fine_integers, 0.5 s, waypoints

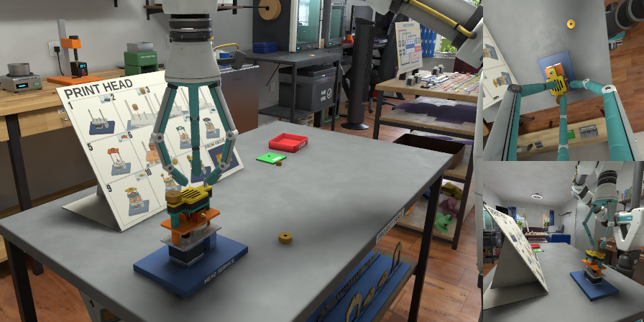R 427 232 166, 0 -1 -100, -77 64 0, 32, tips 0 -22 199, 20 11 200, -19 11 199. Base. Camera -46 624 415, 65 -68 -34, -72 -69 0
42662,23151,16641,13306,-28390,63,3166,0,-2209,19920,1957,1087,19953,-1940,1083,19918,0,0,0

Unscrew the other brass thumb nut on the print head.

43983,26938,16663,5667,-30916,25,3135,0,-2214,19917,1926,1086,19946,-1965,1092,19922,3,-12,-1
